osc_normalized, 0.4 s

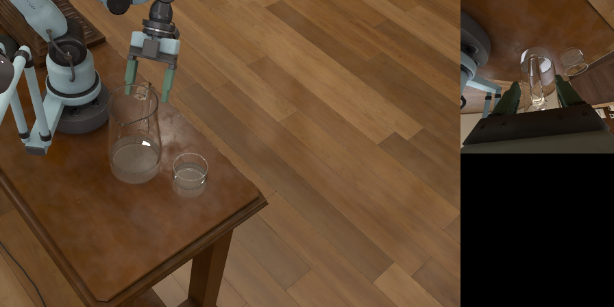R 182 -63 153, -8 -60 -79, 99 -13 0, 70. Camera 323 -858 947, 5 64 -77, 99 6 12

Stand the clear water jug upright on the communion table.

[0.013, 0.096, 0.477, 0.317, -0.035, 0.000, -0.49]
